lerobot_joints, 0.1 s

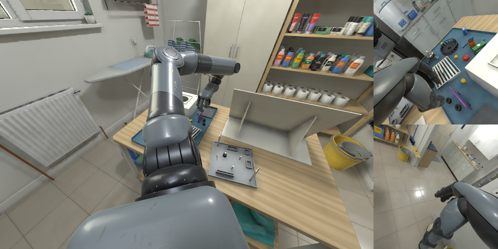R joints 6 81 52 103 -94 111 -172, 380 -419 372, 1 0 -100, 100 1 1, 96, tips 17 -13 122, 29 106 123, 6 107 125, -18 107 121. L joints 7 112 -27 78 127 -111 -161, 291 640 122, 1 1 -100, 79 61 2, 28, tips 17 -25 124, 26 -69 125, 6 -69 125, -13 -40 66. Torso joints 594. Base. Head 77 42. Camera 69 82 517, 17 73 -66, 98 -22 0
{"right_j1.pos": 6.3, "right_j2.pos": 81.0, "right_j3.pos": 52.0, "right_j4.pos": 103.3, "right_j5.pos": -94.0, "right_j6.pos": 111.4, "right_j7.pos": -172.3, "right_grip.pos": 100, "right_thumb_x.pos": 16.9, "right_thumb_y.pos": -12.7, "right_thumb_z.pos": 121.9, "right_index_x.pos": 29.1, "right_index_y.pos": 106.0, "right_index_z.pos": 123.5, "right_middle_x.pos": 5.6, "right_middle_y.pos": 107.0, "right_middle_z.pos": 124.6, "right_ring_x.pos": -18.0, "right_ring_y.pos": 106.8, "right_ring_z.pos": 121.1, "left_j1.pos": 7.2, "left_j2.pos": 111.8, "left_j3.pos": -27.0, "left_j4.pos": 78.0, "left_j5.pos": 127.4, "left_j6.pos": -111.1, "left_j7.pos": -161.0, "left_grip.pos": 29, "left_thumb_x.pos": 17.0, "left_thumb_y.pos": -24.8, "left_thumb_z.pos": 123.6, "left_index_x.pos": 25.5, "left_index_y.pos": -69.0, "left_index_z.pos": 125.1, "left_middle_x.pos": 5.6, "left_middle_y.pos": -69.2, "left_middle_z.pos": 124.9, "left_ring_x.pos": -13.1, "left_ring_y.pos": -40.5, "left_ring_z.pos": 66.5, "t1.pos": 594.2, "forward.pos": 0.0, "left.pos": 0.0, "turn_left.pos": 0.0, "pan.pos": 77.3, "tilt.pos": 41.6}

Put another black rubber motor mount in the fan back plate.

{"right_j1.pos": 6.3, "right_j2.pos": 80.9, "right_j3.pos": 52.1, "right_j4.pos": 103.4, "right_j5.pos": -94.1, "right_j6.pos": 111.4, "right_j7.pos": -172.3, "right_grip.pos": 100, "right_thumb_x.pos": 16.8, "right_thumb_y.pos": -12.7, "right_thumb_z.pos": 121.9, "right_index_x.pos": 29.1, "right_index_y.pos": 105.9, "right_index_z.pos": 123.5, "right_middle_x.pos": 5.6, "right_middle_y.pos": 107.0, "right_middle_z.pos": 124.6, "right_ring_x.pos": -18.0, "right_ring_y.pos": 106.8, "right_ring_z.pos": 121.1, "left_j1.pos": 11.5, "left_j2.pos": 109.2, "left_j3.pos": -31.2, "left_j4.pos": 78.9, "left_j5.pos": 125.4, "left_j6.pos": -110.0, "left_j7.pos": -160.3, "left_grip.pos": 28, "left_thumb_x.pos": 17.0, "left_thumb_y.pos": -24.8, "left_thumb_z.pos": 123.5, "left_index_x.pos": 25.2, "left_index_y.pos": -69.0, "left_index_z.pos": 125.1, "left_middle_x.pos": 5.6, "left_middle_y.pos": -69.3, "left_middle_z.pos": 124.9, "left_ring_x.pos": -13.2, "left_ring_y.pos": -40.6, "left_ring_z.pos": 66.5, "t1.pos": 594.7, "forward.pos": 0.0, "left.pos": 0.0, "turn_left.pos": 0.0, "pan.pos": 77.3, "tilt.pos": 41.6}
